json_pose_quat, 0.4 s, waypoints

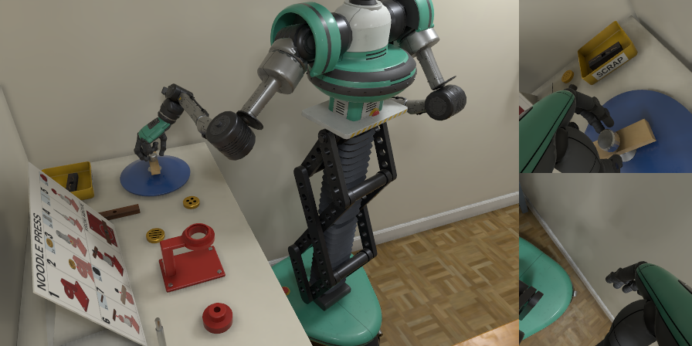R 135 -198 820, -42 -1 -91, 91 3 -42, 96, tips 15 -12 123, 21 106 124, 4 106 125, -13 107 122, -28 104 102. L 346 516 966, 1 -1 -100, -22 -98 0, 36, tips 15 -21 124, 24 -72 125, 6 -72 125, -10 -40 66, -21 -39 60. Base. Camera -757 959 1711, 63 -51 -58, -62 -79 1
{"right": {"position": [0.135, -0.198, 0.820], "rotation": [0.151, -0.678, -0.703, 0.155], "gripper": 0.096, "thumb": [0.015, -0.012, 0.123], "index": [0.021, 0.106, 0.124], "middle": [0.004, 0.106, 0.125], "ring": [-0.013, 0.107, 0.122], "little": [-0.028, 0.104, 0.102]}, "left": {"position": [0.346, 0.516, 0.966], "rotation": [0.003, 0.994, -0.110, 0.005], "gripper": 0.036, "thumb": [0.015, -0.021, 0.124], "index": [0.024, -0.072, 0.125], "middle": [0.006, -0.072, 0.125], "ring": [-0.010, -0.040, 0.066], "little": [-0.021, -0.039, 0.060]}, "base": [0.000, 0.000, 0.000]}

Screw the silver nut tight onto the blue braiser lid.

{"right": {"position": [0.134, -0.198, 0.820]}, "left": {"position": [0.345, 0.515, 0.965], "rotation": [0.005, 0.995, -0.103, 0.002], "index": [0.024, -0.071, 0.125]}}
